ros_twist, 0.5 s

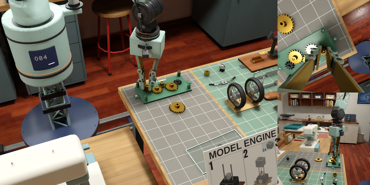R 556 369 44, 0 0 -100, -59 -80 0, 16. Camera 1496 -24 907, -70 26 -67, 37 93 -1

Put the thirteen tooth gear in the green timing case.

twist: {linear: {x: 0.000, y: 0.000, z: 0.000}, angular: {x: 0.00, y: 0.00, z: -0.01}}
gripper: {position: 0.031}
